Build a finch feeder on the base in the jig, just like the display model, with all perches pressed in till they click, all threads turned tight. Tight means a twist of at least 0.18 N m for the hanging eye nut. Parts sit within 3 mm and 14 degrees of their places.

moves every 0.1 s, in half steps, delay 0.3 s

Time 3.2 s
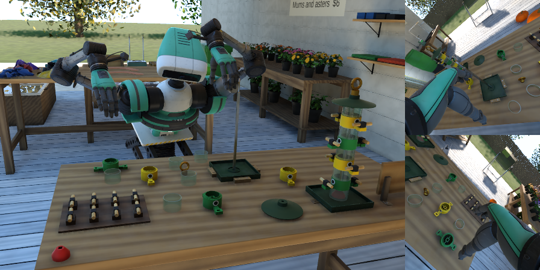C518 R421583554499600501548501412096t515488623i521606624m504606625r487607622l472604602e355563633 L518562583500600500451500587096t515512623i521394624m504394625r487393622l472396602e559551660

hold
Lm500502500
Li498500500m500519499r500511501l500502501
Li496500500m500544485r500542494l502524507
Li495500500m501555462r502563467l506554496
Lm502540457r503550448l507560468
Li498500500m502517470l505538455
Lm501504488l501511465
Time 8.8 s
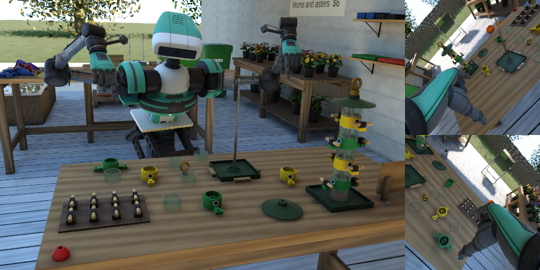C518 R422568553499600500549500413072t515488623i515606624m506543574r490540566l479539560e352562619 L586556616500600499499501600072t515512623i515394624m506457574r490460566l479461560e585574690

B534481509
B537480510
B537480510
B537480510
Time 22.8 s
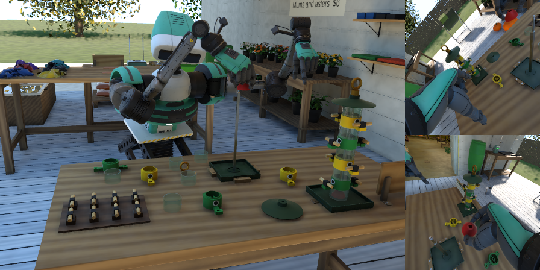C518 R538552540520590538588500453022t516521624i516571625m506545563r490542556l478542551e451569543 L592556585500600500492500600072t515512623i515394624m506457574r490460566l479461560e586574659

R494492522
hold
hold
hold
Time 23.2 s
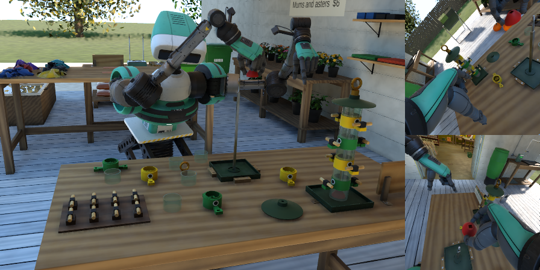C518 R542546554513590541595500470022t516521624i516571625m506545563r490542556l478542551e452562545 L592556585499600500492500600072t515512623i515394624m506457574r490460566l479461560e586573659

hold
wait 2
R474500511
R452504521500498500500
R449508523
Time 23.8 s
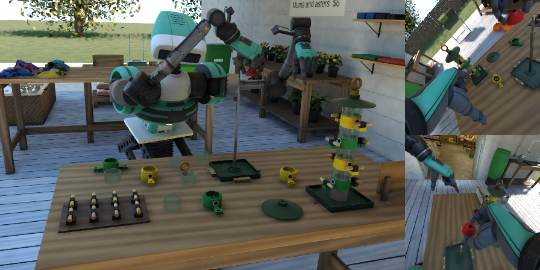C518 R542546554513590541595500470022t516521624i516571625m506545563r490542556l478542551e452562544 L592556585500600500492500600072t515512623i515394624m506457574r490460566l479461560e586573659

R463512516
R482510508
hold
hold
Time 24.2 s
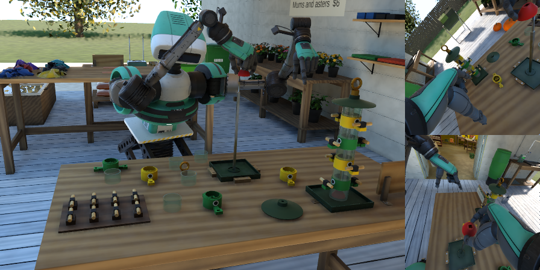C518 R534548557513590541596500470022t516521624i516571625m506545563r490542556l478542551e446566541 L592556585500600500493500600072t515512623i515394624m506457574r490460566l479461560e586573659

R498498501
hold
R498502501
R500508500
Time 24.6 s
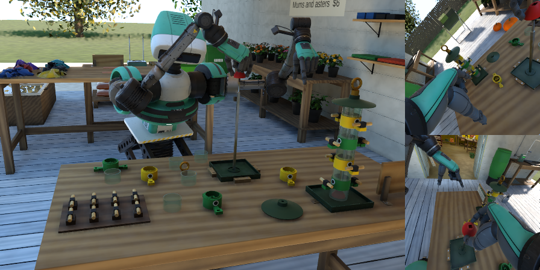C518 R533549558513590542596500471022t516521624i516571625m506545563r490542556l478542551e445567541 L592556585499600500492500600072t515512623i515394624m506457574r490460566l479461560e586573659

R501510502
R498508501
R498506501
R498506501
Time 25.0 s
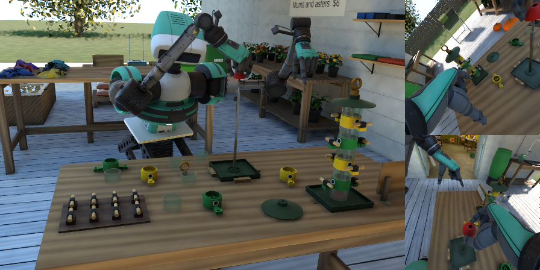C518 R533550558513590542596500471022t516521624i516571625m506545563r490542556l478542551e445568540 L592556585500600500493500600072t515512623i515394624m506457574r490460566l479461560e586573659

hold
hold
hold
hold
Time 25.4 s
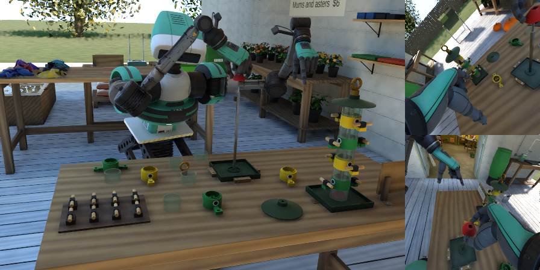C518 R532551558513590542596500471022t516521624i516571625m506545563r490542556l478542551e444569540 L592556585500600500493500600072t515512623i515394624m506457574r490460566l479461560e586573659

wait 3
R501520502
R501542502
R500554500
R499548498
R500540500
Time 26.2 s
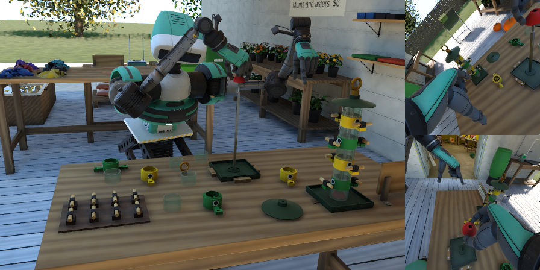C518 R533556558513590541596500471022t516521624i516571625m506545563r490542556l478542551e443572540 L592556585500600500493500600072t515512623i515394624m506457574r490460566l479461560e586573659

R500538500
R500552500
R500572500e474542496
R500596500e466554498
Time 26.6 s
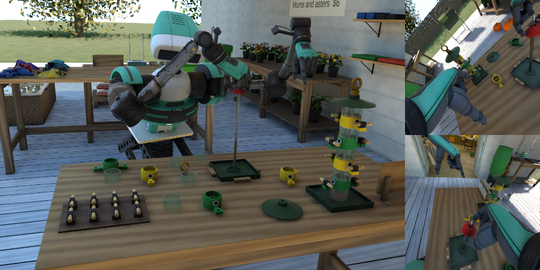C518 R533565558513590542596500471022t516521624i516571626m506545563r490542556l478542551e441579539 L592556585500600500492500600072t515512623i515394624m506457574r490460566l479461560e586573659

R499610498
R500620500
R500620500
R500620500
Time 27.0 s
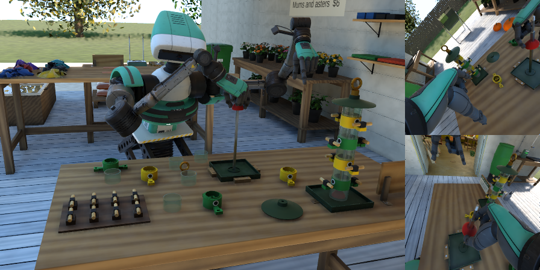C518 R533583558513590542596500471022t516521624i516571626m506545563r490542556l478542551e435589538 L592556585500600500493500600072t515512623i515394624m506457574r490460566l479461560e586573659

R500618500
R502614499e467548515
R500606500
R500586500498498501500
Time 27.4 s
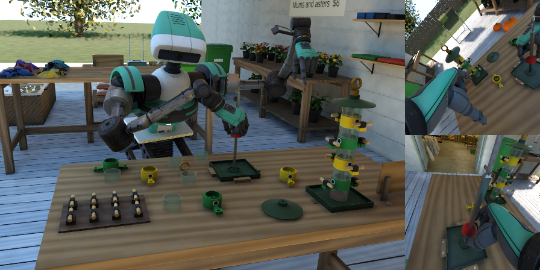C518 R533608558513590542596500471022t516521624i516571625m506545563r490542556l478542551e427603541 L592556585500600500492500600072t515512623i515394624m506457574r490460566l479461560e586573659

R502566499498494501500
R502552499499488498500
R502544499499482498500
R502528499500486500500
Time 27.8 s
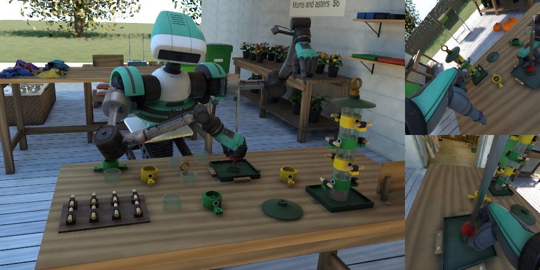C518 R533625558512590541596500472022t516521624i516571625m506545563r490542556l478542551e423609543 L592556585500600500492500600072t515512623i515394624m506457574r490460566l479461560e586574659

hold
hold
hold
hold
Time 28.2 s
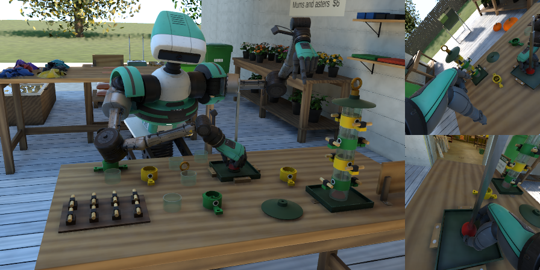C518 R533633558508590542598500482022t517521625i516571625m506545563r490542556l478542551e424612545 L592556585500600500492500600072t515512623i515394624m506457574r490460566l479461560e586573659

R500502500
R500508500
R500510500
R499510498
R499510498t499512498r500501499
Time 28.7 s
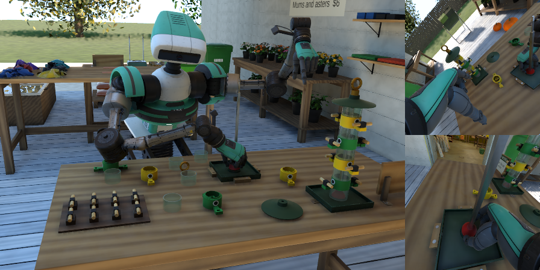C518 R533634558508590542598500481022t516521625i516571625m506545563r490542556l478542551e424612545 L592556585500600500492500600072t515512623i515394624m506457574r490460566l479461560e586573659

R500510500
R500510500
R499510498
R500500500
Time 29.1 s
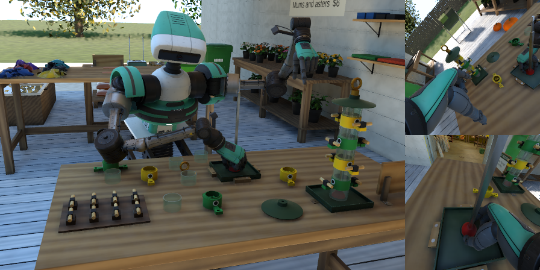C518 R533636558508590542598500481022t516521625i516571625m506545563r490543556l478542551e423613546 L592556585500600500492500600072t515512623i515394624m506457574r490460566l479461560e586573659

hold
R500500500
hold
hold
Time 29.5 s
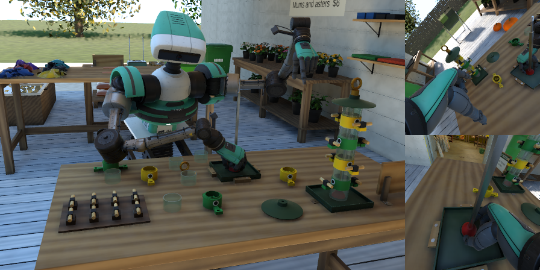C518 R533636558508590542598500481022t516521625i516571625m506545563r490543556l478542551e424613546 L592556585500600500492500600072t515512623i515394624m506457574r490460566l479461560e586574659

hold
R500500500500486500500
R502498499500470500500
R503498501500466500500
R503500501499470498500
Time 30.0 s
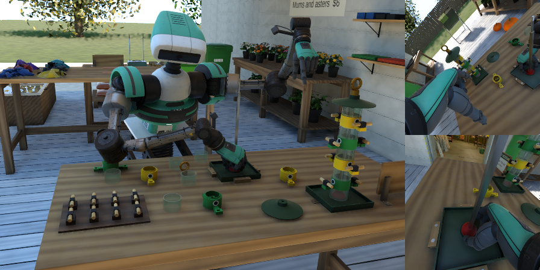C518 R533636558508590542598500482022t516521625i516571626m506545563r490543556l478542551e424613545 L592556585500600500492500600072t515512623i515394624m506457574r490460566l479461560e586573659

R501504502499478498500t496512497
R501506502500484500500t496509498i501492498
Rt498503500i501497500
Rt499499500i501500500
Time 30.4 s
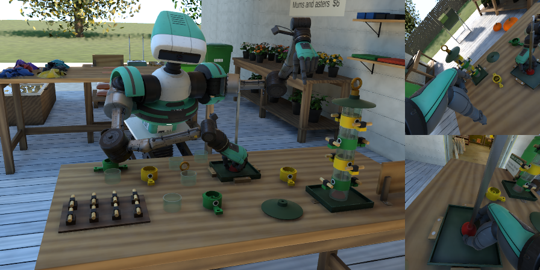C518 R533636558499590543600500504022t519521625i515571625m506545563r490543556l478542551e429612545 L592556585500600500493500600072t515512623i515394624m506457574r490460566l479461560e586573659

R498506501t499499500i501501500
Rt499498500i500502500
Rt499498500i500503500
Rt499494500i500507501m500500502r500499501l500499501
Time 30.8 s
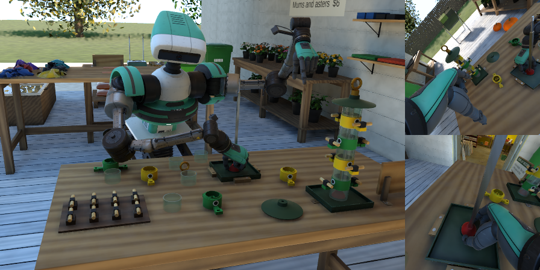C518 R533636558497590543600499509024t519519625i515572625m506545563r490543556l478542551e430612546 L592556585500600500493500600072t515512623i515394624m506457574r490460566l479461560e586574659

Rt497493500i500509501m500499506r500499502l501498503
Rt496493499i500509500r500498506l501498505
Rt495495500i499508500m500500506r500499504l500500504
Rt495497500i499506500m500500506l500500503
Rt494497500r500500502
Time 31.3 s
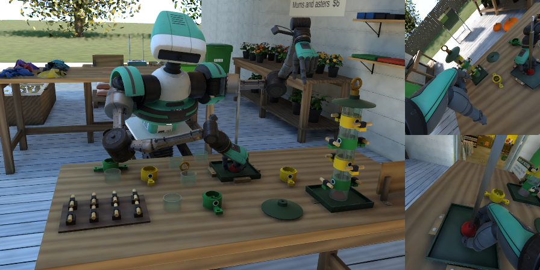C518 R533636558497590543600499509031t518514625i516577626m506544567r490542558l479540553e430612546 L592556585500600500492500600072t515512623i515394624m506457574r490460566l479461560e586573659

R500504500500500500500t496499500i499500500m500500503r500499505l501499504
R500500500t497504500i500497500l500499503
R499496498t499509499i501492499m500500498r500500501l501500500
R499494498t499513499i501488499m500500497r500500497l501500497
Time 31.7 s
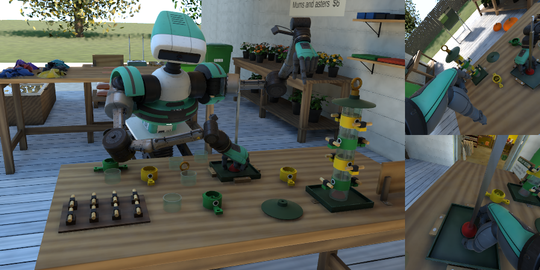C518 R533636558496590543600500509035t517513624i515583626m506544573r490541562l479540557e431612546 L592556585500600500492500600072t515512623i515394624m506457574r490460566l479461560e586573659

Rt499498500i500501500m500500501r500500501l500500501
Ri499504501l500500502
Rt500492500r500500502l500500502
R500496500t500497500i500502500
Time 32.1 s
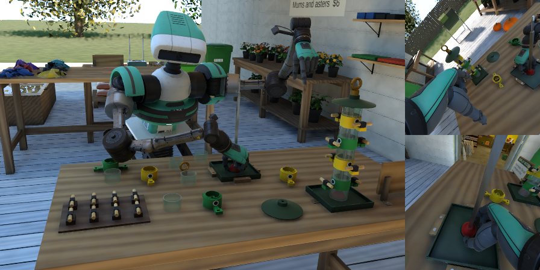C518 R533635558496590543600500509023t516521624i515574625m506544572r491540563l479539557e430612545 L592556585500600500493500600072t515512623i515394624m506457574r490460566l479461560e586573659

R500480491t500493500i500506500
R501462482t500490500i500511500
R498454470500504500500t500491500
R491456460500508500500
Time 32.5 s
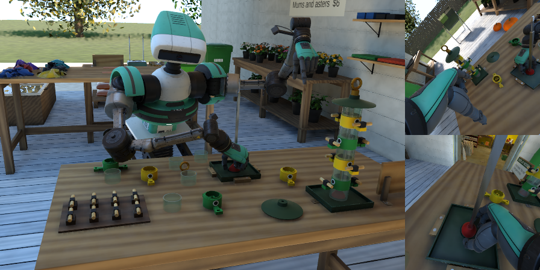C518 R533635558496590543600500509033t515513624i515580626m506544574r491540566l479539560e431611545 L592556585500600500493500600072t515512623i515394624m506457574r490460566l479461560e586573659

R474462437500518500500
R456468415501526502500
R436478399501532502500e433482488
R422486399500534500500e420484492
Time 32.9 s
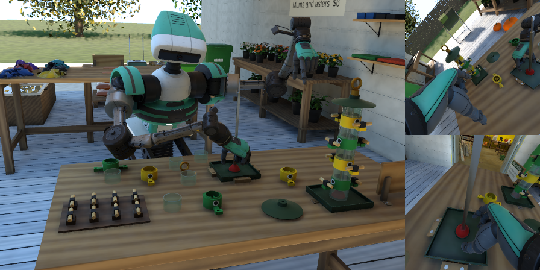C518 R532626551498590543600499505048t515504624i515590626m506544574r491540566l479539560e430607543 L592556585500600500493500600072t515512623i515394624m506457574r490460566l479461560e586573659

R412494401500534500500e414490499
R409498407500532500500e417492504
R405502409500530500500e421490509
R404504411500526500500e429488512
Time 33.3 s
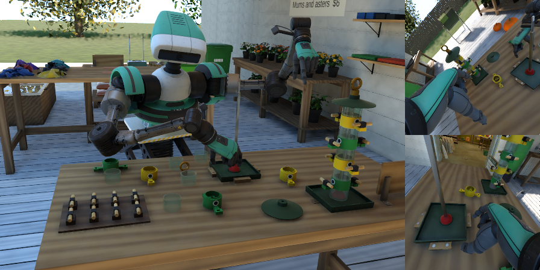C518 R519622531508590543598500482049t515503624i515590626m506544574r491540566l479539560e414604541 L592556585499600500493500600072t515512623i515394624m506457574r490460566l479461560e586574659

R404504411500522500500e439486511
R408502410500520500500e456484509
R420496408501516502500e475484502
R435494413501512502500
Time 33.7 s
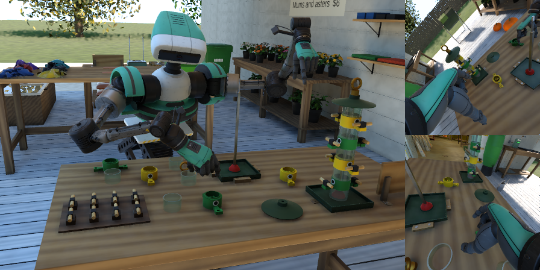C518 R500622512517590540593500462049t515503624i515590626m506544574r491540566l479539560e399602544 L592556585499600500492500600072t515512623i515394624m506457574r490460566l479461560e586573659

R457498432500508500500
R476498451500506500500
R489498476
hold
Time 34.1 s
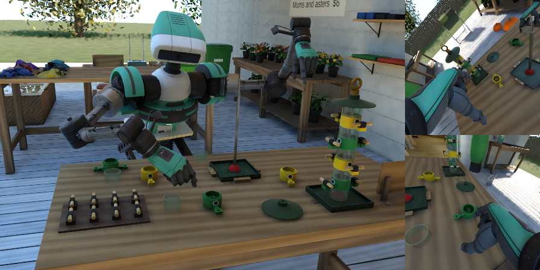C518 R484622493521590539588500452049t515503624i515590626m506544574r491540566l479539560e397599543 L592556585500600500492500600072t515512623i515394624m506457574r490460566l479461560e586574659

hold
hold
hold
hold
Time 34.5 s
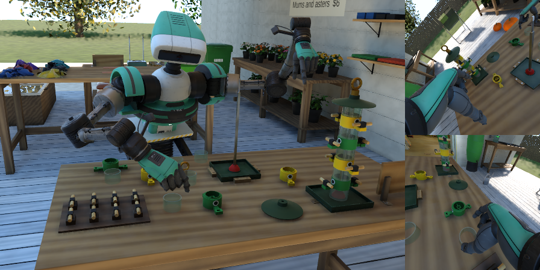C518 R482622489521590538587500451049t515503624i515590626m506544574r491540566l479539560e398599543 L592556585500600500492500600072t515512623i515394624m506457574r490460566l479461560e586574659

R500500500
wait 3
R495512502
R488528503
R490542502
R496544502
R500538500
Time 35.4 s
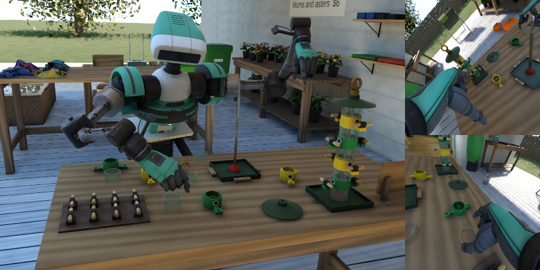C518 R482624489521590538587501451049t515503624i515590626m506544574r491540566l479539560e397600543 L592556585500600500493500600072t515512623i515394624m506457574r490460566l479461560e586574659

R500528500t500503500i500499500
R500512500497500499500t500506500i500497500
hold
Rt500505500i500497500
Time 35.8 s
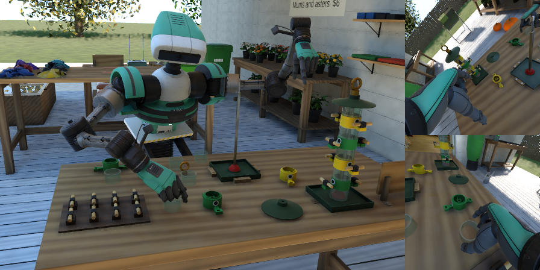C518 R481632489521590538587501451049t515503624i515590626m506544574r491540566l479539560e396602545 L592556585500600500492500600072t515512623i515394624m506457574r490460566l479461560e586574659

Rt500504500i500497500
Rt500504500i500497500
Rt500504500i500497500
Ri500497500
Rt500503500i500496500
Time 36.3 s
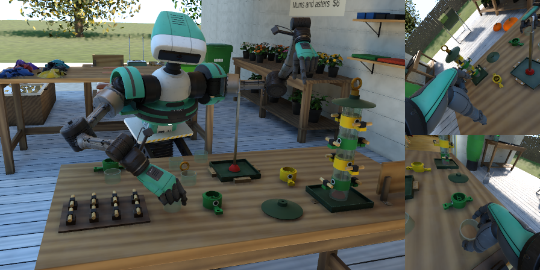C518 R481633489522590538587500451039t515511624i515585626m506544574r491540566l479539560e396603545 L592556585500600500492500600072t515512623i515394624m506457574r490460566l479461560e586574659

Rt500503500i500496500
Rt500503500i500496500
Rm500500499
Rt501508499i501492499m500500497r499501498l500501498
Rt501514498i501487498r500500497l501500497
